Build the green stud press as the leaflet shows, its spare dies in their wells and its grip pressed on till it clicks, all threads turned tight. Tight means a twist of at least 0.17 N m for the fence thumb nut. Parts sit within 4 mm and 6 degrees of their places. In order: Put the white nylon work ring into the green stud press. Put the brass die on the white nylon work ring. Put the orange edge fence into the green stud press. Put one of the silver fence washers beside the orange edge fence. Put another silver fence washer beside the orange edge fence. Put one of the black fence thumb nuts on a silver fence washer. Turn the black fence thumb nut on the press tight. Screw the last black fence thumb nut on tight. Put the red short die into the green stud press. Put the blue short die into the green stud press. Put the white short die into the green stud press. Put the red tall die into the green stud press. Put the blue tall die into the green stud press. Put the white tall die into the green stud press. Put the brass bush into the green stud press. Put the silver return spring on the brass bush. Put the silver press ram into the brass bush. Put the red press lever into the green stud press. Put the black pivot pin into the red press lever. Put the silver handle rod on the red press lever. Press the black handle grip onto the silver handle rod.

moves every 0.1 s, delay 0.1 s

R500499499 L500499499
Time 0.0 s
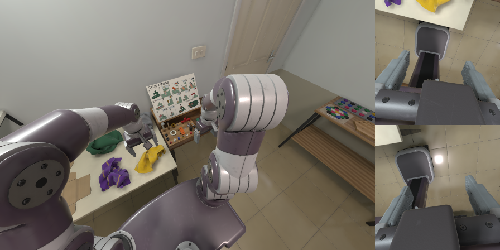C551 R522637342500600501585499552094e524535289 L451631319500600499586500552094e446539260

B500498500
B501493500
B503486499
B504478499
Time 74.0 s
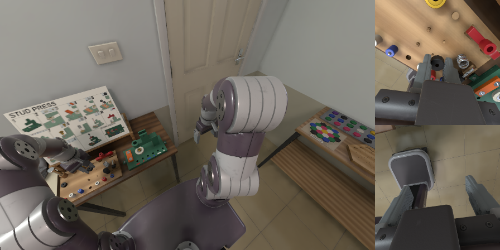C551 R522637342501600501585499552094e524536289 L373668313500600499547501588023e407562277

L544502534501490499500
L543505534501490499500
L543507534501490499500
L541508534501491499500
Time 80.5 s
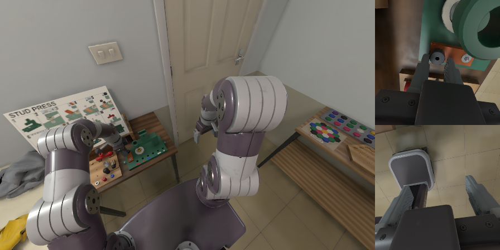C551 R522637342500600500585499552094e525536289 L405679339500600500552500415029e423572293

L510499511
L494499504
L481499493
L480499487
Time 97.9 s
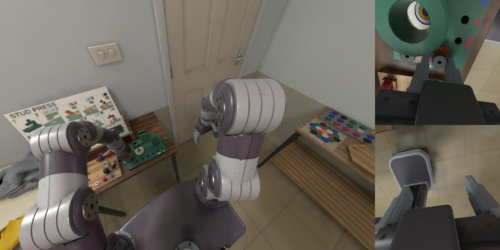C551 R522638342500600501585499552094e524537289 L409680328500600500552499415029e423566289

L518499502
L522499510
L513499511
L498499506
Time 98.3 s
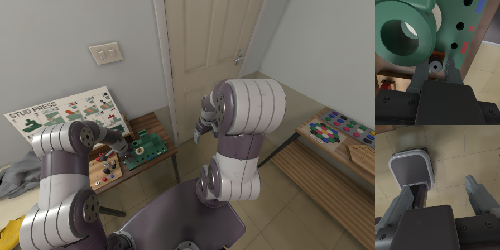C551 R522638342500600501585499552094e524537288 L415680330500600500552500415029e427567290

L482499496
L478499488
L487499487
L503499492
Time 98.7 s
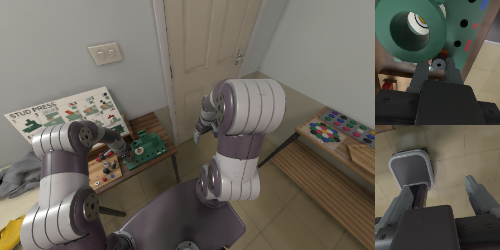C551 R522638342500600501585499552094e524537289 L409680328501600500552499415029e423566289

L518499502
L522499510
L513499511
L498499506
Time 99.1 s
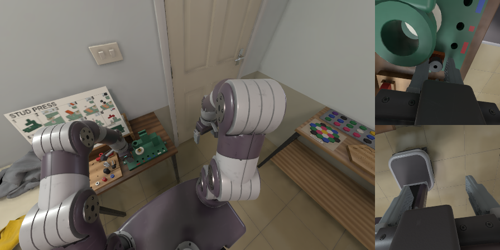C551 R522638342500600501585499552094e524537288 L415680330500600500552500415029e427567290

L482499496
L478499488
L488499487
L503499492
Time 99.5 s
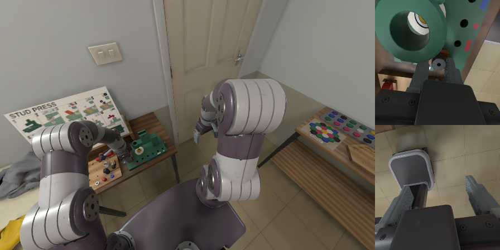C551 R522638342500600501585499552094e524537289 L409680328501600500552499415029e423566289

L518499502
L522499510
L513499511
L498499506
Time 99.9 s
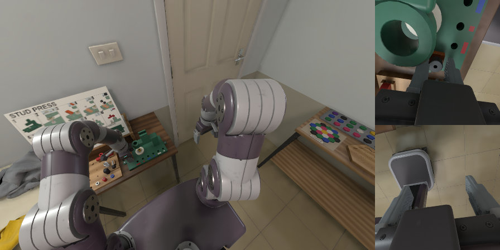C551 R522638342500600501585499552094e524537288 L415680330500600500552500415029e427567290

L482499496
L478499488
L488499487
L503499492
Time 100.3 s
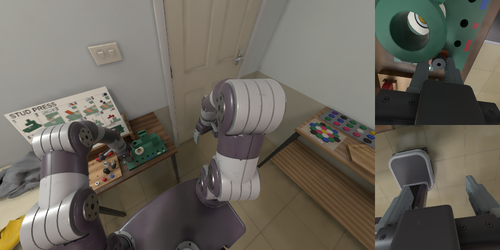C551 R522638342500600501585499552094e524537289 L409680328501600500552499415029e423566289

L518499502
L522499510
L513498511
L498498506
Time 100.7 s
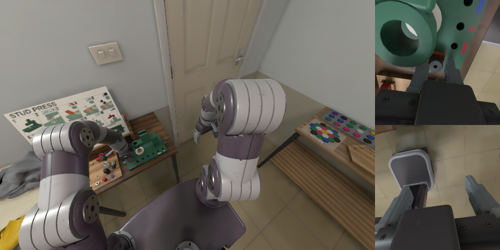C551 R522638342500600501585499552094e524537288 L415680330500600500552500415029e427567290

L482499496
L478500488
L487500487
L503500492
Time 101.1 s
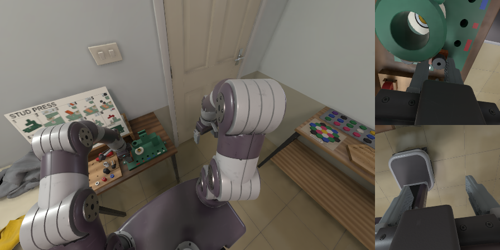C551 R522638342500600501585499552094e524537289 L409680328501600500552499415029e423566289

L518499502
L522499510
L513498511
L498498506
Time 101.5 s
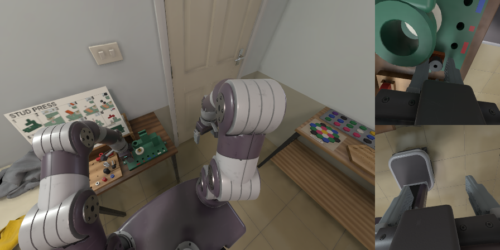C551 R522638342500600501585499552094e524537288 L415680330500600500552500415029e427567290

L483499496
L478500488
L487500487
L503500492
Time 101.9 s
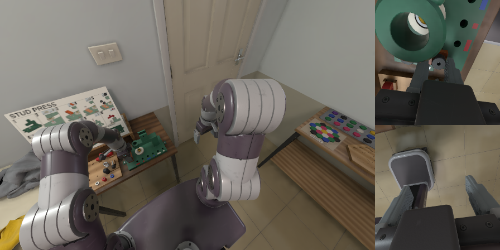C551 R522638342500600501585499552094e524537289 L409680328501600500552499415029e423566289

L518499502
L522499510
L513498511
L498498506
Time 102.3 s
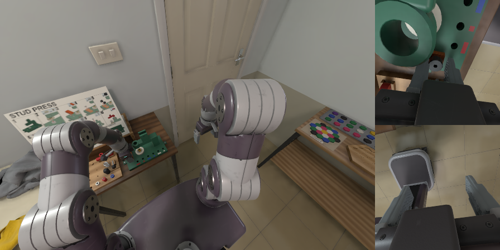C551 R522638342500600501585499552094e524537288 L415680330500600500552500415029e427567290

L483499496
L478500488
L487500487
L502500492
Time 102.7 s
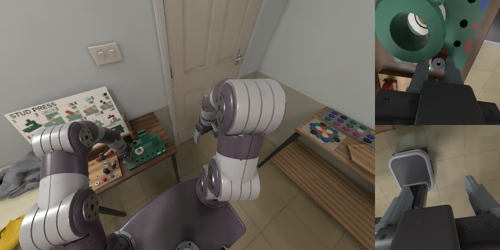C551 R522638342500600501585500552094e524537289 L409680328500600500552499415029e423566289

L518499502
L522499510
L513499512
L503499509
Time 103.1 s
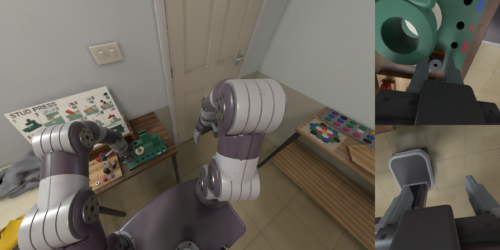C551 R522638342500600501585499552094e525537288 L415680330500600500552500415029e427567290

L498499505
hold
hold
L487500495
